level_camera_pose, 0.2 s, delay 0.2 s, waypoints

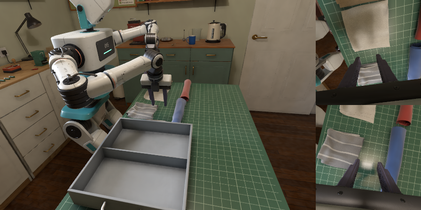R -14 422 753, 5 94 33, 98 1 -17, 50. L -63 412 959, -6 97 -23, 96 -1 -29, 45. Base. Camera 508, -3 50 87, 100 5 0
R497605438505594533598501483050 L484603490494597477596499471045 B500500500

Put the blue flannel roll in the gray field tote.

R508605438505595529598500482073 L486599512492597476595500468045
